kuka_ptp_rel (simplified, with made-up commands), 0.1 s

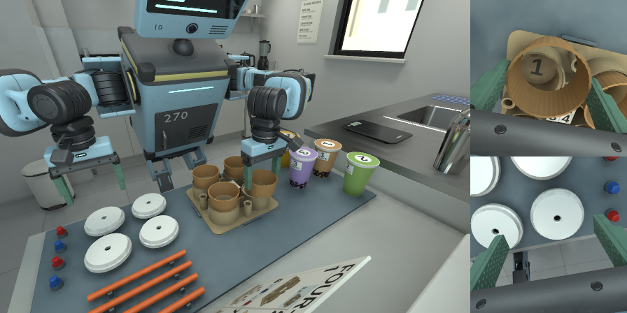R joints 136 79 -100 129 -84 93 -127, 379 -356 139, 0 0 -100, -5 -100 0, 94. L joints 120 12 -88 81 -90 92 -114, 541 13 119, 2 0 -100, -5 -100 0, 81. Torso joints 377. Base. Camera 883 -322 446, -71 51 -48, 58 82 1

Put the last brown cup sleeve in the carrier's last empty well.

L: PTP_REL {A1 -0.37, A2 1.39, A3 -0.14, A4 3.00, A5 -0.24, A6 -0.24, A7 1.60}
L: GRIP(75.5)
